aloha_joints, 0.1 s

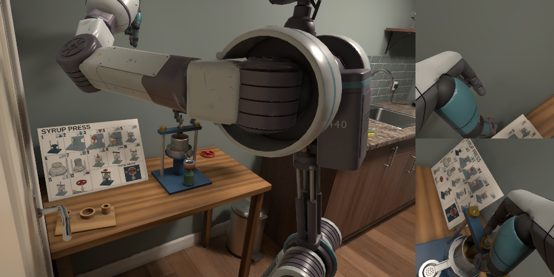R joints 54 65 -43 126 58 -69 29, 583 -250 311, 1 0 -100, 91 41 0, 26, tips 21 27 153, 22 92 155, 8 54 93. L joints 98 10 -51 79 58 -93 26, 780 -120 626, 0 -1 -100, -86 51 -1, 31, tips 22 -22 153, 22 -94 155, 8 -54 93. Torso joints 547. Base. Camera -183 685 705, 52 -77 -37, -80 -59 8
[1.712, 0.169, -0.895, 1.375, 1.010, -1.630, 0.458, 0.26, 0.022, -0.022, 0.153, 0.022, -0.094, 0.155, 0.008, -0.054, 0.093, 0.936, 1.140, -0.758, 2.206, 1.013, -1.199, 0.513, 0.22, 0.021, 0.027, 0.153, 0.022, 0.092, 0.155, 0.008, 0.054, 0.093, 0.547, 0.000, 0.000, 0.000]

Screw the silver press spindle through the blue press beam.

[1.713, 0.169, -0.895, 1.380, 1.010, -1.633, 0.462, 0.26, 0.022, -0.022, 0.153, 0.022, -0.094, 0.155, 0.008, -0.054, 0.092, 0.950, 1.122, -0.759, 2.166, 1.021, -1.201, 0.483, 0.23, 0.021, 0.026, 0.153, 0.021, 0.094, 0.155, 0.008, 0.054, 0.093, 0.547, 0.000, 0.000, 0.000]
